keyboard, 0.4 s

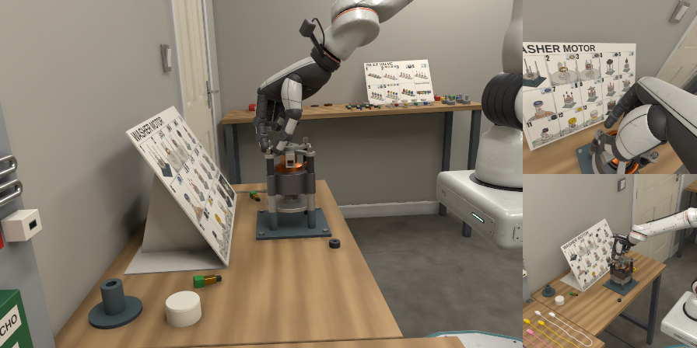R 11 170 847, -25 94 -24, -70 0 71, 4, tips 21 46 176, 23 82 177, 9 62 105, -14 57 94, -30 56 84. Base. Camera 1165, -2 27 96, 100 6 0

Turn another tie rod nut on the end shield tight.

> a1 s28 thumb 1 1 0 index 0 3 1
